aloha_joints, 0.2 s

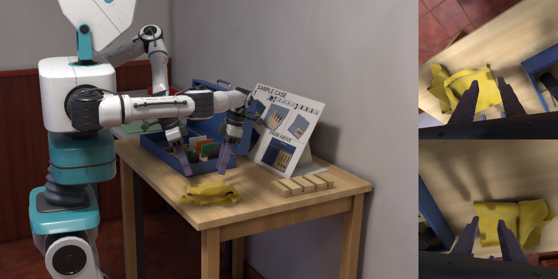R joints 89 -1 -101 48 -70 89 -121, 505 6 69, -25 6 -97, -21 -98 -1, 40. L joints 114 13 -123 122 -106 57 101, 394 32 68, 32 -6 -95, 21 98 1, 40. Torso joints 396. Base. Camera -71 -1671 744, 29 91 -31, 95 -30 0
[1.981, 0.223, -2.154, 2.130, -1.845, 1.000, 1.762, 0.31, 1.555, -0.009, -1.759, 0.846, -1.225, 1.548, -2.107, 0.31, 0.396, 0.000, 0.000, 0.000]

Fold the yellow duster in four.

[1.952, 0.175, -2.150, 2.140, -1.945, 1.069, 2.006, 0.31, 1.558, -0.076, -1.782, 0.814, -1.280, 1.530, -2.209, 0.31, 0.396, 0.000, 0.000, 0.000]
